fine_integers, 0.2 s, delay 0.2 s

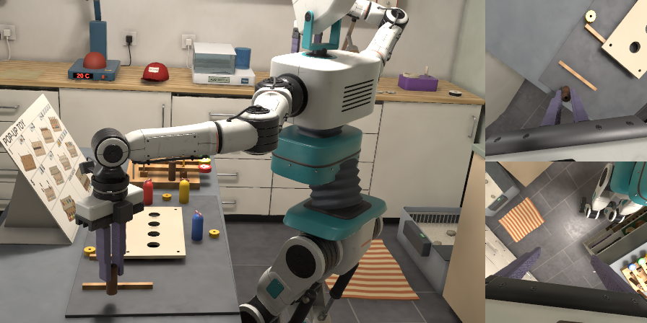R 346 -372 312, 0 0 -100, 0 100 0, 128. L 24 781 82, 0 0 -100, 3 -100 -1, 21. Base. Camera -763 1410 693, 57 -75 -35, -78 -63 7
34564,-37150,31152,-1,-31406,2,12800,2398,78090,8201,-31363,-440,58,2084,0,0,0

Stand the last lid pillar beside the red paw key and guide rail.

34567,-37175,31192,5,-31409,-5,12800,9925,70562,10443,-31260,-2748,33,0,-2,2,-1
